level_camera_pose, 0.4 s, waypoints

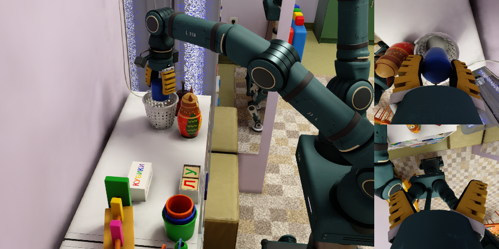R 198 262 990, 0 100 0, 10 0 99, 87. L -77 545 971, -5 100 -5, -68 0 73, 50. Camera 679, 0 58 82, 100 -1 0
R549566498500600500510500599087 L481636493495600495432500573050

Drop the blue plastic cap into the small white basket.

R549566497500600500510500599087 L481641493495600495432500573045
